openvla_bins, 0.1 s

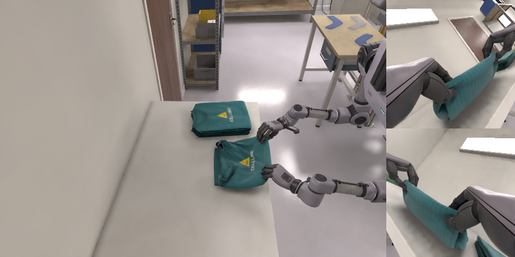R 366 68 1334, -60 79 13, -61 -35 -71, 3, tips 15 39 124, 21 57 126, 5 56 125, -11 54 121, -29 51 109. L 346 203 1188, -49 12 86, 54 82 20, 3, tips 15 -37 124, 21 -55 126, 5 -55 126, -11 -53 122, -28 -48 109. Base. Camera 1868, -6 -74 -67

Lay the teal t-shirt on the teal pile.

124 123 123 126 129 124 0 128 128 128 128 128 128 128 128 128 128 128 128 128 128 128 124 122 123 127 133 125 0 128 128 128 128 128 128 128 128 128 128 128 128 128 128 128 128 128 128
